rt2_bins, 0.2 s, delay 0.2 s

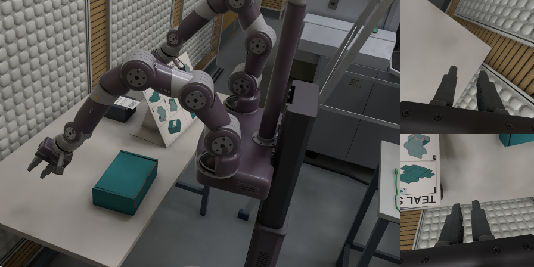R 434 -204 334, 47 -1 -88, 0 100 0, 18. L 601 303 212, 61 8 -79, 75 28 61, 34. Base. Camera -72 1241 1125, 15 -82 -55, -96 -26 11

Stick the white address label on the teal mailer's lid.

0 128 128 128 128 128 128 206 139 95 126 127 95 64 163 128 128 128
